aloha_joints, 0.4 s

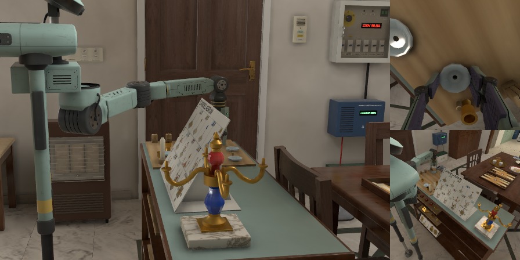R joints -54 96 90 49 86 94 134, 819 337 31, 0 0 -100, -77 64 0, 54. Torso joints 618. Base. Camera 139 -1622 515, 28 94 -21, 96 -28 2
[-0.944, 1.667, 1.568, 0.855, 1.504, 1.637, 2.345, 0.45, 0.618, 0.000, 0.000, 0.000]

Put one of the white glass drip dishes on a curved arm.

[-0.962, 1.698, 1.552, 0.892, 1.487, 1.666, 2.323, 0.37, 0.618, 0.000, 0.000, 0.000]
